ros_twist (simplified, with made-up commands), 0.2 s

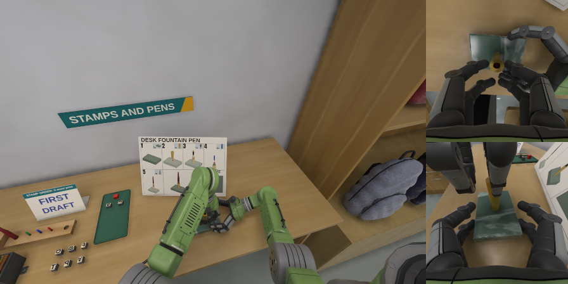R 488 -66 31, -3 93 -37, 100 3 0, 73, tips 18 -45 147, 18 44 147, -18 46 146, -18 -48 146. L 466 -38 83, 0 1 -100, 17 -99 0, 26, tips 19 20 146, 18 -22 147, -18 -10 143, -18 10 143. Base. Camera 116 -13 796, 75 -11 -66, -15 -99 0

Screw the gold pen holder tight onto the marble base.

right_twist: {linear: {x: 0.000, y: 0.000, z: 0.000}, angular: {x: 0.00, y: 0.00, z: 0.00}}
right_gripper: {position: 0.073}
right_thumb: {thumb_x: 0.000, thumb_y: 0.000, thumb_z: 0.000}
right_index: {index_x: 0.000, index_y: 0.000, index_z: 0.000}
right_middle: {middle_x: 0.000, middle_y: 0.000, middle_z: 0.000}
right_ring: {ring_x: 0.000, ring_y: 0.000, ring_z: 0.000}
left_twist: {linear: {x: 0.019, y: -0.031, z: 0.001}, angular: {x: 0.01, y: 0.01, z: 2.06}}
left_gripper: {position: 0.032}
left_thumb: {thumb_x: 0.000, thumb_y: 0.007, thumb_z: 0.002}
left_index: {index_x: 0.000, index_y: 0.005, index_z: 0.000}
left_middle: {middle_x: 0.000, middle_y: -0.032, middle_z: 0.011}
left_ring: {ring_x: 0.000, ring_y: 0.032, ring_z: 0.011}
cmd_vel: {linear: {x: 0.000, y: 0.000}, angular: {z: 0.00}}
